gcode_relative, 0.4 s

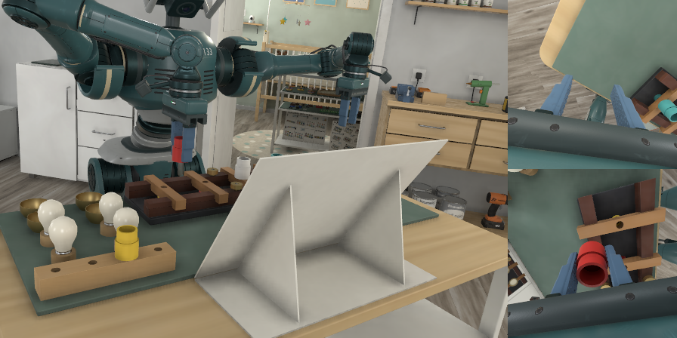R 422 -162 157, 0 0 -100, -100 1 0, 37. L 362 386 190, 0 0 -100, 34 -94 1, 56. Base. Camera 1290 -630 444, -76 58 -30, 58 81 10

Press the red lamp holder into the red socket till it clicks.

T1 G91 G1 X-44.6 Y75.7 Z-16.2 A0.0 B0.0 C0.0 S0.4
